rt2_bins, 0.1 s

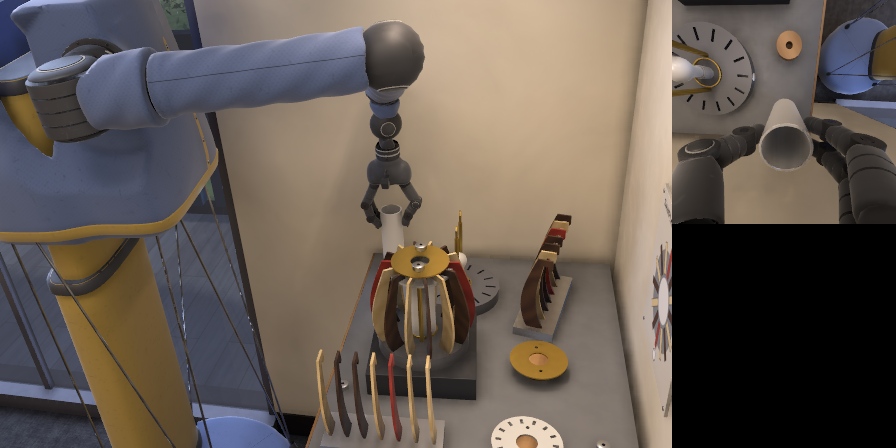R 575 218 171, 0 0 -100, -100 9 0, 46, tips 0 -34 176, 15 34 178, -15 34 178. Base. Camera 760 -1311 1071, -18 84 -51, 98 16 -10

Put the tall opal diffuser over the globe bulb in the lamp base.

0 128 127 147 128 128 128 203 128 128 128 128 128 128 128 128 128 128 128 128
